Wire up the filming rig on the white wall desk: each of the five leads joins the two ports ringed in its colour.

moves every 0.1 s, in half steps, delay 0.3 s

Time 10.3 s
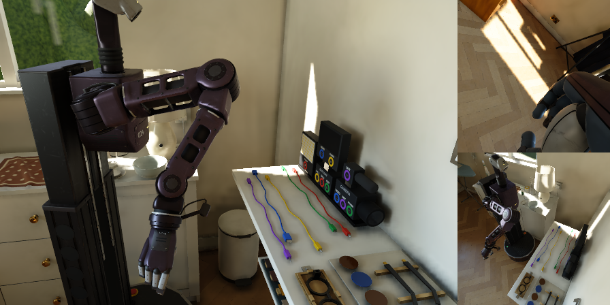C523 R468623369492600503496503400009t515524591i515555591m505536563r492534555l482533550e494533433

R519492483489504480500e501506492
R515492486491502482500e501506492
R512492488492502486500e501504494
R508494491494502489500e501508496
R505496493495502493500e501504496
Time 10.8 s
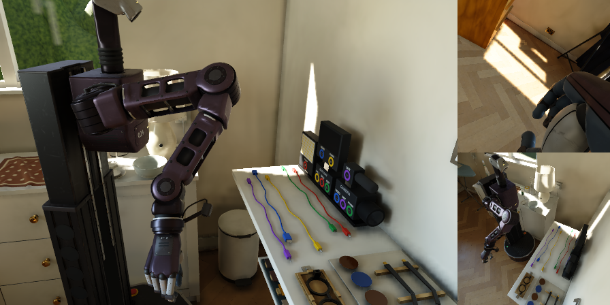C523 R475622363511599495492496400009t515524591i515555591m505536563r492534555l482533550e494535431

Re500504498
R500498500498500498500
hold
hold
hold
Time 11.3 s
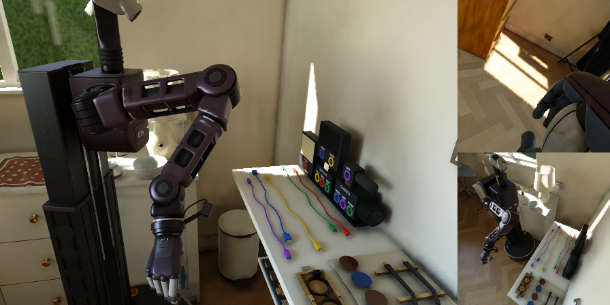C523 R477622361518598491491492401009t515524591i515555591m505536563r492534555l482533550e494536430

hold
hold
R497496504
hold
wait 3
B500499503
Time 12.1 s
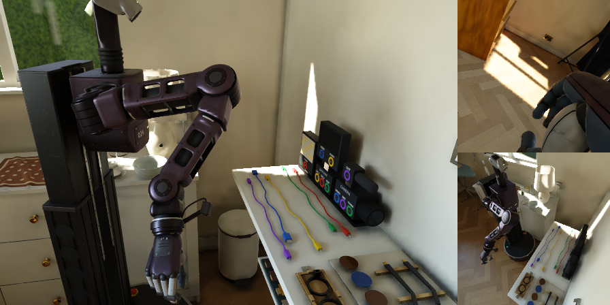C523 R477621361518598491491492401009t515524591i515555591m505536563r492534555l482533550e494535430

B500498509
R500500502 B499497516
B499496522
B498494527
B498493533
B498492539
B498491545
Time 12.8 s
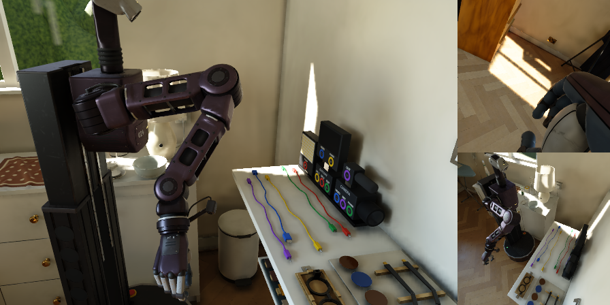C523 R481621363518598491494492400009t515524591i515555591m505536563r492534555l482533550e496536432

B498489551
B497488556
B497487560
B497487564
B497486569
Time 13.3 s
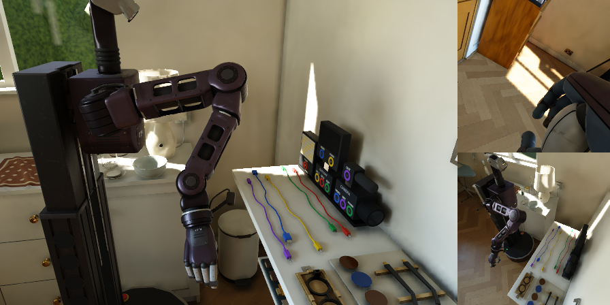C523 R497621372520598495511492401009t515524591i515555591m505536563r492534555l482533550e501536444

B497485573
B497484577
B497483580
B497483582
B497482585
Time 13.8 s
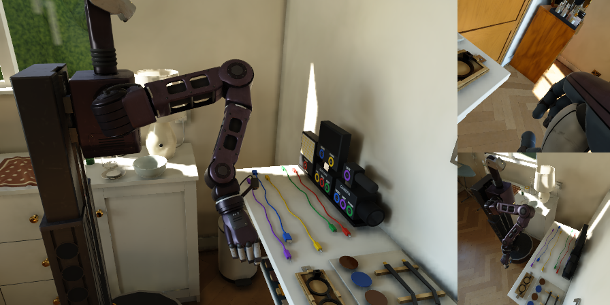C523 R518621391520598499534492406009t515524591i515555591m505536563r492534555l482533550e504536462

B497482588
B496481589
B496481589
B496481590
B497481591
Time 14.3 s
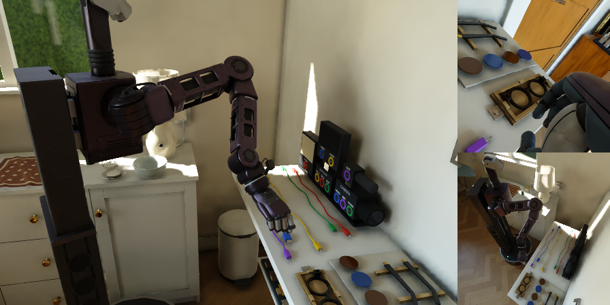C523 R535621416520598505558492419009t515524591i515555591m505536563r492534555l482533550e503536479

B497481591
B496481592
B496481590
B496482588
B497482587
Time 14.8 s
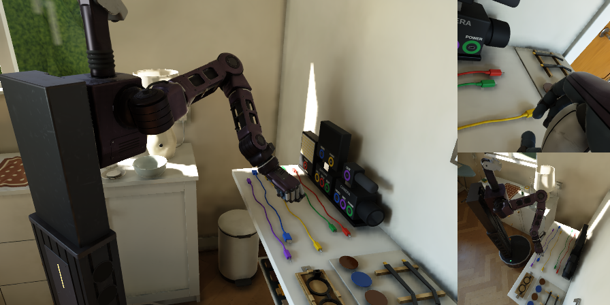C523 R546621451517598511581492442009t515524591i515555591m505536563r492534555l482533550e496536501

B497482584
B497482582
B497483579
B497485576
B497486572
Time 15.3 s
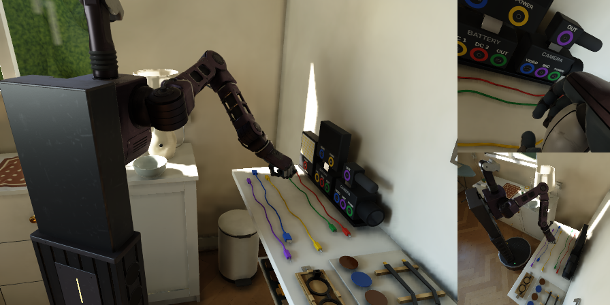C523 R545621490513598516596492472009t515524591i515555591m505536563r492534555l482533550e479536521

R496498500 B497486569
B497486564
B497487559
B497489555
B498490549
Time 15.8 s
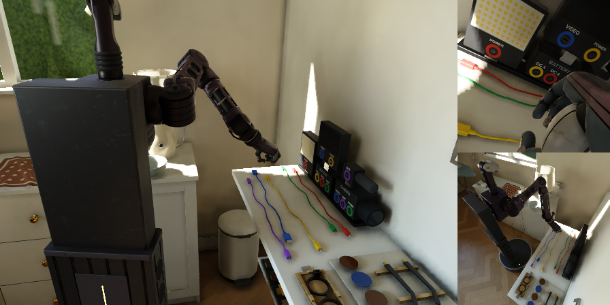C523 R536621516508598519600492496009t515524591i515555591m505536563r492534555l482533550e467536530

B498491543
B498492538
B498494532
B499495526
B499496519
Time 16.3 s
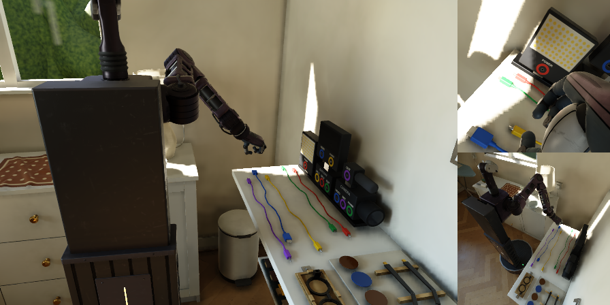C523 R525621534505598520599492514009t515524591i515555591m505536563r492534555l482533550e454536535

B499497513
B499498507
hold
hold
hold
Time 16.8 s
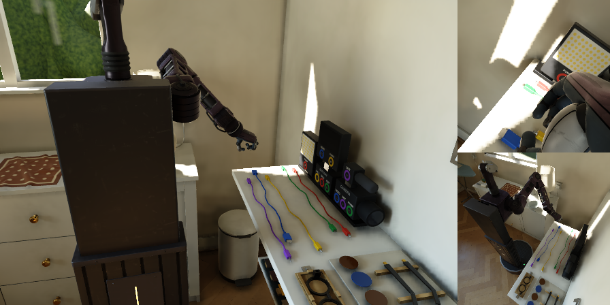C523 R519621542503598520597492523009t515524591i515555591m505536563r492534555l482533550e448536536

hold
E493500
E473501
E443503
E408504
E378506
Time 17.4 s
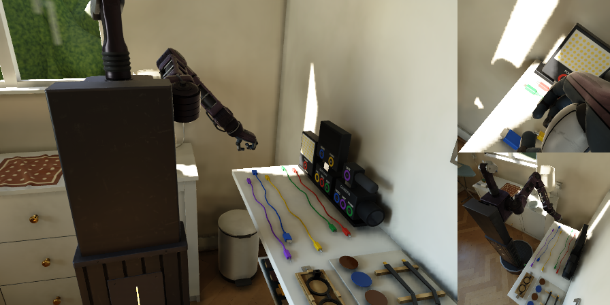C523 R519621542503598520597492523009t515524591i515555591m505536563r492534555l482533550e448536536

E355507
E344507
E344507
E355506
E378506
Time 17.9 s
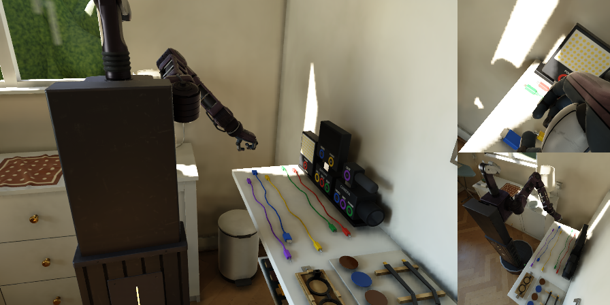C523 R519621542503598520597492523009t515524591i515555591m505536563r492534555l482533550e448536536

E409504
hold
hold
hold
hold
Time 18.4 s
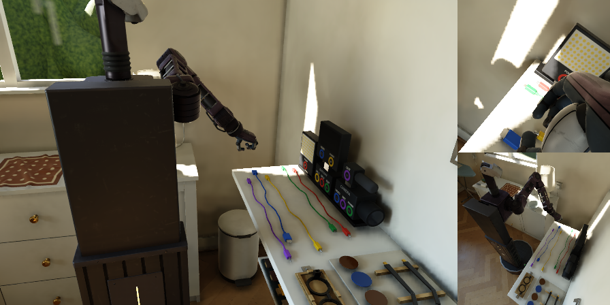C523 R519621542503598520597492523009t515524591i515555591m505536563r492534555l482533550e448536536

hold
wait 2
R518500499504500502500t500501500e531498506
R541504502507500502500t500506498i501495498m500500499r500500499e559500513
R569510506513500505500t500502500i500497500m500500499r500500501
R586516506515500505500t501507497i501494497m500500499r500500499l501500499
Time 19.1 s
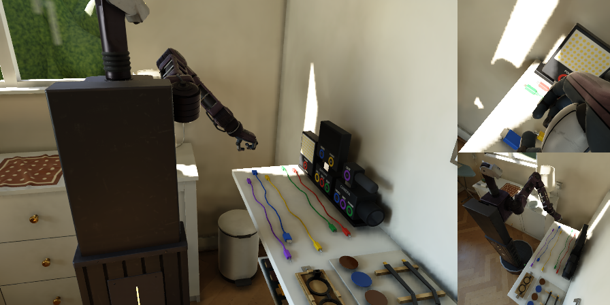C523 R519621542503598520597492523009t515524591i515555591m505536563r492534555l482533550e448536536

R599522505518502505500t500499501i500500501m500500501r500500501l501500500
R603528507520502503500t501503498i501495498m500500499r500500499e619538503
R602534505521502505500t500496501i500502501m500500501r500500501l500500501e623542493
R596540505521500505500t499498501i499502501e612548487
R586540503518500505500i499503502e597552483
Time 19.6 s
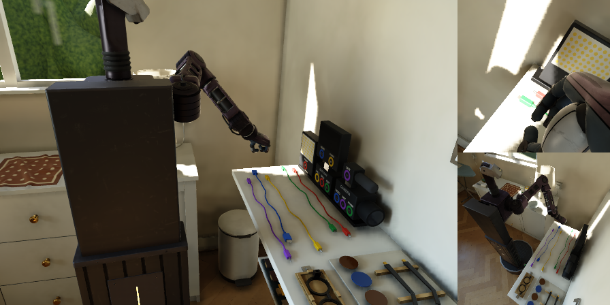C523 R534624544500596529597493522001t515530589i515550590m505536562r492534555l482533549e468539540

R572536503516500502500e578548481
R555528503513502502500e564536480
R538524502510502502500
R521512502
hold
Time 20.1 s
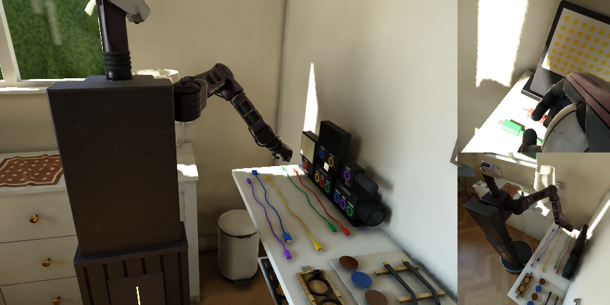C523 R556633546496590543598494521004t514527590i515552592m505536563r492534556l482533550e492549537

hold
R499498499
hold
R499510499
R496530501
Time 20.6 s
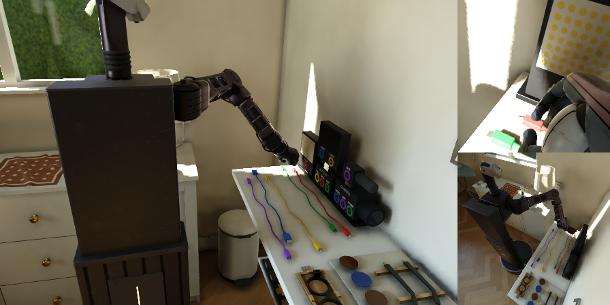C523 R562636547496588547598494520004t514527590i515552592m505536563r492534556l482533550e498552535

R494546506
R494550508e489560500
R496544507e482558501
R496536504e483552500
R496520504e490532498
